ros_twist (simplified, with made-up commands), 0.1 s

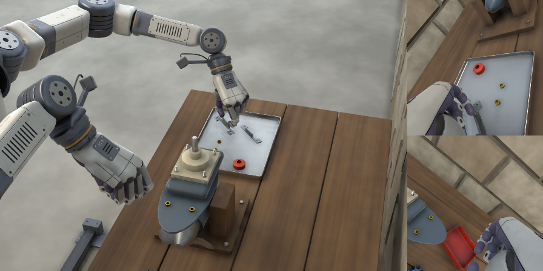R 462 -103 288, -1 0 -100, 99 -10 -1, 5, tips 17 33 106, 18 61 108, 6 44 74, -10 40 66, -21 39 60. L 543 468 39, 0 0 -100, -63 78 0, 19, tips 17 -23 107, 17 -68 109, 7 -45 63, -10 -43 56, -22 -42 51. Base. Camera 767 -799 1012, -18 76 -62, 98 20 -3

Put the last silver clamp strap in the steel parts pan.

right_twist: {linear: {x: 0.000, y: 0.000, z: 0.000}, angular: {x: 0.00, y: 0.00, z: 0.00}}
right_gripper: {position: 0.005}
right_thumb: {thumb_x: 0.000, thumb_y: 0.000, thumb_z: 0.000}
right_index: {index_x: 0.000, index_y: 0.000, index_z: 0.000}
right_middle: {middle_x: 0.000, middle_y: 0.000, middle_z: 0.000}
right_ring: {ring_x: 0.000, ring_y: 0.000, ring_z: 0.000}
right_little: {little_x: 0.000, little_y: 0.000, little_z: 0.000}
left_twist: {linear: {x: -0.001, y: 0.003, z: -0.062}, angular: {x: 0.00, y: 0.00, z: 0.00}}
left_gripper: {position: 0.003}
left_thumb: {thumb_x: 0.000, thumb_y: 0.000, thumb_z: 0.000}
left_index: {index_x: 0.000, index_y: 0.000, index_z: 0.000}
left_middle: {middle_x: 0.000, middle_y: 0.000, middle_z: 0.000}
left_ring: {ring_x: 0.000, ring_y: 0.000, ring_z: 0.000}
left_little: {little_x: 0.000, little_y: 0.000, little_z: 0.000}
cmd_vel: {linear: {x: 0.000, y: 0.000}, angular: {z: 0.00}}
